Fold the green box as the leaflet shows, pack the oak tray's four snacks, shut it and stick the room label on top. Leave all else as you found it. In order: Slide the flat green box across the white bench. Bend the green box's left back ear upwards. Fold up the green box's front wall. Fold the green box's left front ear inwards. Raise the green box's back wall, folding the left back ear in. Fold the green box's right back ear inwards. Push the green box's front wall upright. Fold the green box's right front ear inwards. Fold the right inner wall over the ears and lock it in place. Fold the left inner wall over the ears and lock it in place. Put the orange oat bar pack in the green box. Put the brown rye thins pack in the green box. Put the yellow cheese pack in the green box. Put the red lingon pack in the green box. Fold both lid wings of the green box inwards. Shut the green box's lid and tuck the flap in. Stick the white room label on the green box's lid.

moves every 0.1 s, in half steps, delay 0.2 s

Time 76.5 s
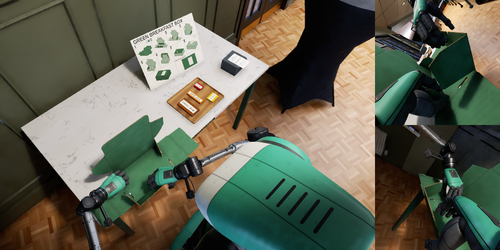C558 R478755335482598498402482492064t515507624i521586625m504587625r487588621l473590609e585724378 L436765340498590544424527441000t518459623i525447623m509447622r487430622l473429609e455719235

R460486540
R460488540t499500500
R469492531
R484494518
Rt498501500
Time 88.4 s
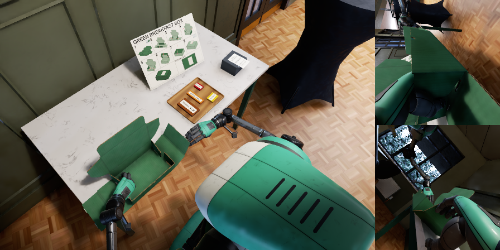C558 R512753390431564466460427444062t515509624i521585625m506588626r487585622l473586609e611721370 L436765340451569553427501431000t520461624i524448623m508450622r487430622l473429609e460719219

R433474456479492492500m499498499e457512512
R435478448481494490500e465510507
R441482448485494489500m498499499
R462488465491496493500m499499500
R485496485
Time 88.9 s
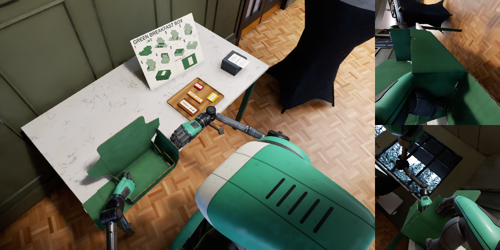C558 R496746379441562449459422453061t515509624i521584625m505585625r487585622l473586609e600724374 L436765340451569553427501431000t520461624i524448623m508450622r487430622l473429609e460719219

hold
R498502502i500502501
hold
R489502493502500496500t500505500i500495500m500495500r500495500l500495500
R474506476507500487500
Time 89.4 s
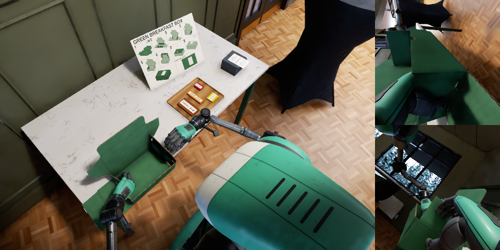C558 R493745376442562446458421455060t515509624i521584625m504584625r487585622l473586609e599725374 L436765340451569553427501431000t520461624i524448623m508450622r487430622l473429609e460719219

R462510464514500481500t500505500m500495500r500495500l500495500
R460510462520498476500t500504500i500497500m500496500r500496500l500497500
R465510467524500474500t500509499i500496500m500498500
R471508475525500471500t501520497i500490499m500496500
R480510482527500471500t502526495i499486498m500495500e488466537
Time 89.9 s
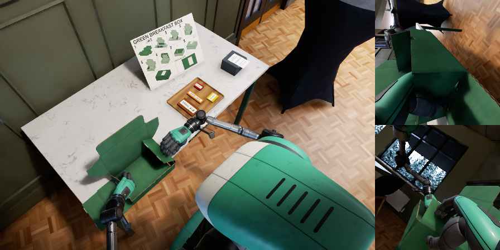C558 R487746370452574452448432447046t515515624i521577625m504576624r488579622l473580609e596722377 L436765340451569553427501431000t520461624i524448623m508450622r487430622l473429609e460719219

R485510489529500471500t499494501i500503501m500503502e484466538
R489510493524500476500t499492501i500506501m500504501
Rt499490501i500509501m500506501
R496506498504500496500i500504500
Rt500499500i500500499m499504501
